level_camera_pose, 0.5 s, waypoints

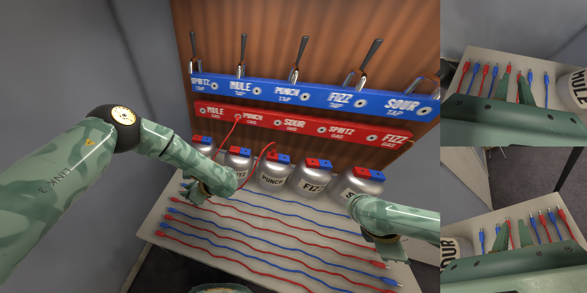R 502 508 96, 67 71 -23, -35 3 -93, 20. L -131 511 287, -69 68 24, 33 1 94, 20. Base. Camera 613, 0 69 72, 100 0 0
R626627274567571477465503407020 L467628322431568524533501594020 B500500500

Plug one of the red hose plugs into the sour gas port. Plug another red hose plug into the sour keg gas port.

R628640279576561477471500404020 L469640328424561523528499596020
